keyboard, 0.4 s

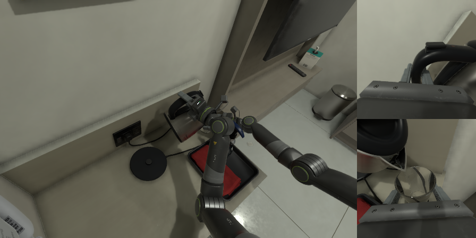R 242 744 616, -83 43 35, 39 0 92, 78. L 76 516 548, -64 12 76, 39 90 19, 24. Camera 1531, 9 76 64, 99 -11 0

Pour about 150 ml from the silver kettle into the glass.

R> x4 L> d2 r3 w2 j1 x24
